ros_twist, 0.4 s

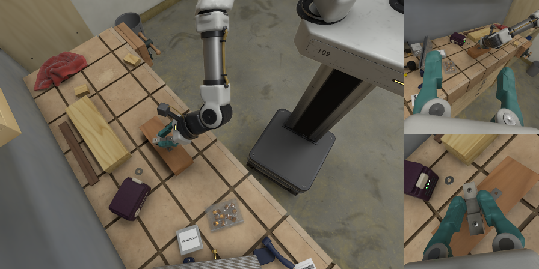R 569 -365 97, 52 -62 -59, -77 -64 0, 15. L 418 133 361, 48 -86 -17, -88 -47 -6, 72. Camera 674 -94 657, -29 -30 -91, -58 81 -8

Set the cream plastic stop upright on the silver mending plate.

right_twist: {linear: {x: -0.005, y: -0.024, z: -0.050}, angular: {x: 0.00, y: 0.00, z: 0.00}}
right_gripper: {position: 0.000}
left_twist: {linear: {x: 0.000, y: -0.001, z: 0.000}, angular: {x: 0.00, y: 0.00, z: 0.00}}
left_gripper: {position: 0.072}
